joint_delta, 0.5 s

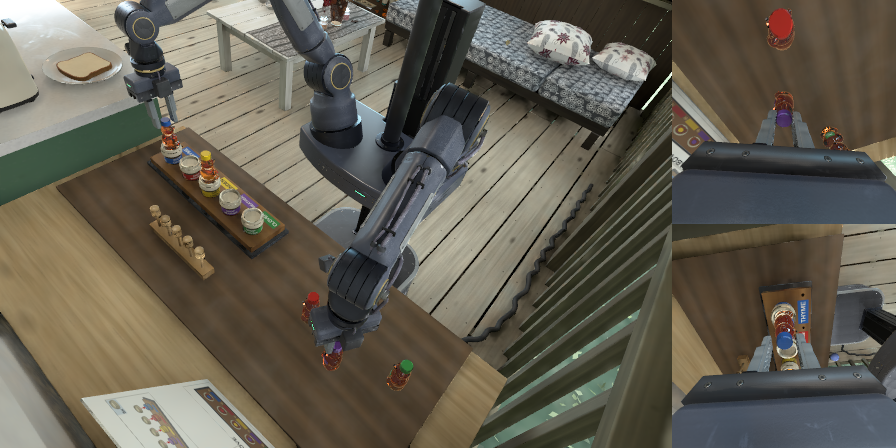R joints 11 25 -2 81 -13 71 -98, 494 -346 950, 0 11 -99, -100 3 0, 34. L joints -3 47 -22 62 -4 68 50, 595 323 880, 0 0 -100, -87 49 0, 22. Torso joints 447. Base. Camera 888 457 1577, -55 -35 -75, -66 74 13

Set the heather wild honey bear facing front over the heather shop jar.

R491488504471506543506516 L489482497479496541503494 B500500500
